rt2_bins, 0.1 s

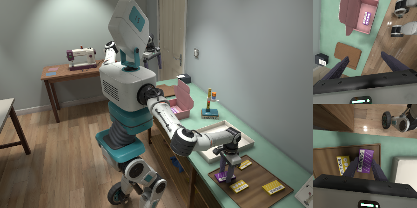R 239 -566 18, 0 0 -100, 37 93 0, 51. L 443 281 300, 15 2 -99, -97 -16 -16, 128. Base. Camera -516 -987 896, 53 69 -49, 79 -62 -2

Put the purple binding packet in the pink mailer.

0 128 128 132 128 128 128 163 128 128 128 128 128 128 0 128 128 128
